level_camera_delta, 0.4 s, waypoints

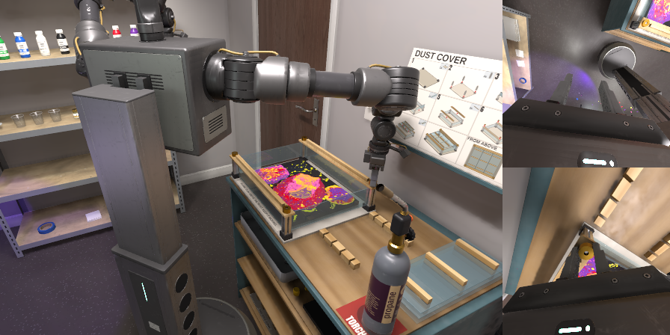R 424 615 995, 0 100 0, -35 0 -94, 25. L -354 284 1395, 0 100 0, 45 0 -89, 50. Base. Camera 1588, -2 48 88, 100 3 0

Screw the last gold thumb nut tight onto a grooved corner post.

R500499499500521500491 L500500500500500500500 B500500500
